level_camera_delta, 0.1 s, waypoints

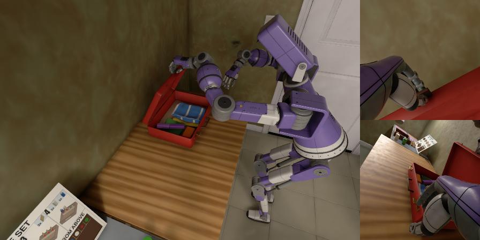R 310 827 1231, -12 99 -12, -73 -17 -66, 40, tips 15 19 125, 21 74 125, 4 74 125, -13 75 122. L -48 624 1112, -41 85 32, 79 51 -34, 3, tips 15 -35 124, 22 -53 125, 4 -53 125, -12 -53 122. Base. Camera 1009, -2 67 74, 100 3 0

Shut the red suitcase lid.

R501499500500501501499t500500500i500500500m500500500r500500500 L493500509500500500497t503489497i500502499m500503499r500501500 B492505500
